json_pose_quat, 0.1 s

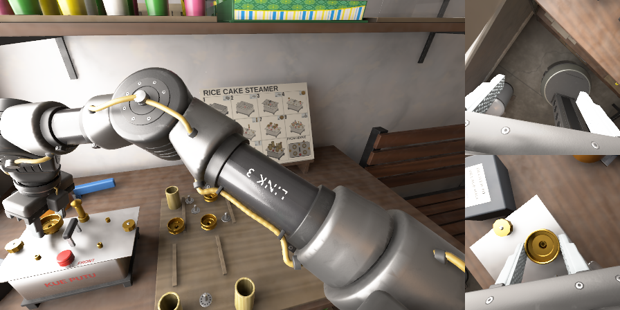R 649 107 144, 22 23 -95, 71 -70 0, 49. L 361 396 281, 0 0 -100, 10 -99 0, 110. Base. Head -34 32. Camera 124 -50 541, 70 -48 -52, -56 -83 0
{"right": {"position": [0.649, 0.107, 0.144], "rotation": [0.063, -0.911, -0.381, -0.147], "gripper": 0.049}, "left": {"position": [0.361, 0.396, 0.281], "rotation": [0.000, -0.999, -0.052, 0.002], "gripper": 0.110}, "base": [0.000, 0.000, 0.000], "head": [-0.600, 0.553]}

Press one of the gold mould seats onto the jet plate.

{"right": {"position": [0.649, 0.106, 0.133], "gripper": 0.039}}
